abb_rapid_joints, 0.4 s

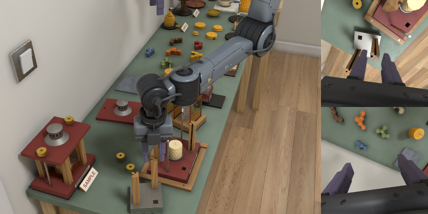R joints -35 -1 10 135 24 -101 -32, 218 -326 260, 0 0 -100, 0 100 0, 94. L joints 8 5 26 80 -27 -89 77, 446 412 156, 0 0 -100, -97 23 0, 32. Torso joints 787. Base. Camera 639 1112 869, -23 -76 -60, -96 29 0
T_ROB_R: MoveAbsJ [-34.8,-1.1,9.5,134.8,23.9,-101.1,-32.0], vmax, fine, tool0;
T_ROB_R: g_MoveTo 94.0;
T_ROB_L: MoveAbsJ [8.0,4.5,26.0,80.2,-27.3,-88.9,77.4], vmax, fine, tool0;
T_ROB_L: g_MoveTo 32.3;
Set_torso [787.1];
Set_base [0.0,0.0,0.0];

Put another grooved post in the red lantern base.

T_ROB_L: MoveAbsJ [8.1,5.8,24.7,75.7,-26.2,-85.2,77.3], vmax, fine, tool0;
T_ROB_L: g_MoveTo 10.3;
